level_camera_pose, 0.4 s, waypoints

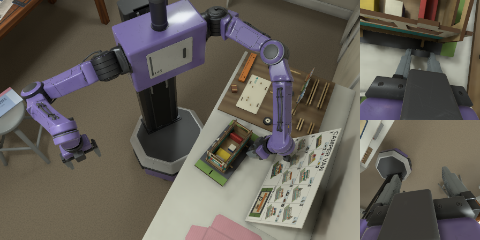R -377 1068 447, 0 100 0, -89 0 -47, 94. L 285 1263 559, -32 91 27, 64 0 77, 38. Base. Camera 1298, -2 87 49, 100 3 0
R406767362500600500411500453094 L571816390468591527564500577038 B500500500

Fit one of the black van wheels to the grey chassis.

L571816390467591526563500577028
